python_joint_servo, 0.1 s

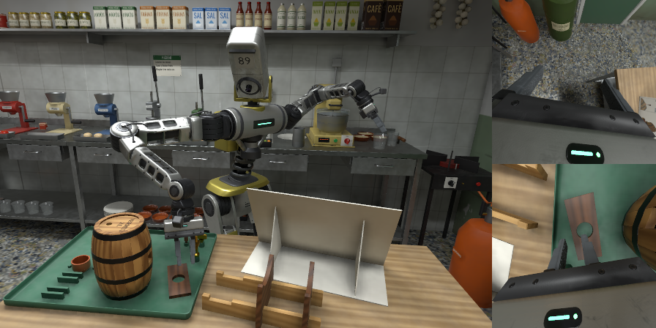R joints 92 108 -119 120 -117 56 48, 283 -481 864, 23 -11 -97, -44 -90 0, 28. L joints 46 111 -27 123 -96 74 52, 375 473 1167, 55 29 -78, 46 -89 0, 110. Torso joints 443. Base. Camera 987 -884 1403, -71 64 -29, 67 75 2
right.servo_j([1.601, 1.878, -2.083, 2.100, -2.050, 0.978, 0.841])
right.gripper.move(0.028)
left.servo_j([0.808, 1.940, -0.475, 2.148, -1.669, 1.292, 0.901])
left.gripper.move(0.110)
torso.move(0.443)
base.move(0.000, 0.000, 0.000)

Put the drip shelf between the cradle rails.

right.servo_j([1.598, 1.868, -2.093, 2.090, -2.054, 0.965, 0.848])
left.servo_j([0.807, 1.939, -0.474, 2.147, -1.669, 1.293, 0.902])
